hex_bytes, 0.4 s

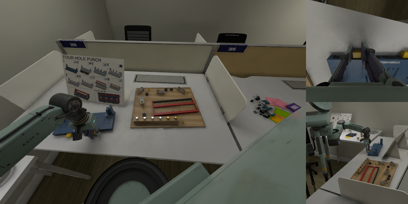R -309 520 237, -1 100 0, -99 -1 -11, 23. Base. Head -28 48. Camera 543, 0 74 67, 100 0 0

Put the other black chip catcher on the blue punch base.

80080080080380A7FFB93800800800800800
